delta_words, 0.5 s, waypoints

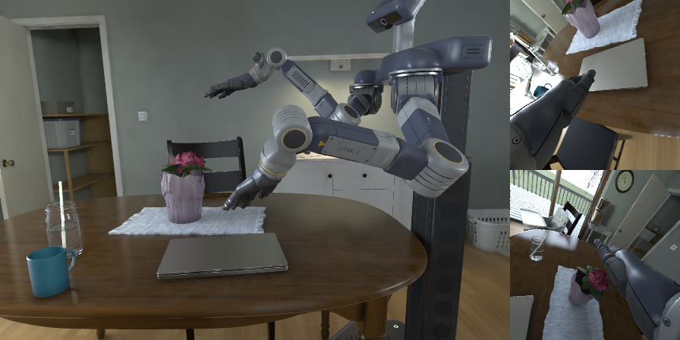R -96 -20 1139, -36 93 -9, -87 -30 39, 28, tips 56 104 75, 26 140 101, 5 154 102, -17 145 97, -40 121 87. L 14 241 677, 3 100 -2, 61 -3 -79, 28, tips 55 -104 75, 26 -140 101, 5 -153 102, -17 -145 97, -39 -122 87. Camera 1198, 0 18 98, 100 3 0

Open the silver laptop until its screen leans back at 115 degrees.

R right 3 down 19 near 54 tipaway 4 ccw 2 tipleft 3 open 1t500500500i500503497m500500500r500500500l500502497 L right 23 down 115 near 21 tipnear 8 cw 26 tipright 3 open 1t500500500i500497497m500500500r500501500l499498497
